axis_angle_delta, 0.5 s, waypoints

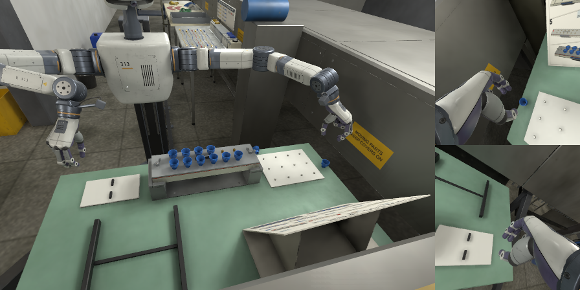R 486 -208 166, -1 1 -100, 92 -38 -1, 26, tips 15 27 125, 24 67 125, 6 68 125, -10 40 66, -21 39 60. L 543 727 185, 0 -1 -100, -64 -77 1, 44, tips 15 -17 124, 23 -76 125, 6 -76 125, -10 -40 66, -21 -39 59. Base. Camera 1085 97 690, -73 21 -65, 24 97 5

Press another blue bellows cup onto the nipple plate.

right position: 0.0 0.0 0.0; gripper: 2.6; thumb: 0.0 -0.1 -0.1; index: 0.0 0.0 0.0; middle: -0.1 0.0 0.0; ring: 0.0 0.1 0.0; little: 0.0 0.0 0.0
left position: 0.5 3.5 -10.3; rotation: 0.64 -0.74 0.20 0.5; gripper: 4.4; thumb: 0.0 0.0 0.0; index: 0.0 0.0 0.0; ring: 0.0 0.0 0.0; little: 0.0 0.0 0.0
base: 0.0 0.0 0.0
